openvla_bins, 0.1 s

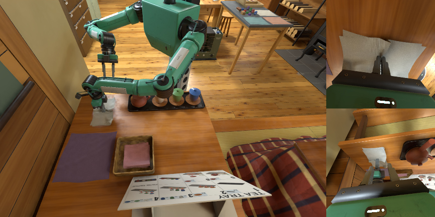R -339 -210 921, -4 97 26, 99 1 14, 41. L -371 8 916, -1 64 76, -9 -76 64, 3. Base. Camera 725, 2 -65 -76

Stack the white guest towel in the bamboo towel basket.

128 128 128 128 128 128 95 128 129 128 128 128 128 10 128 128 128
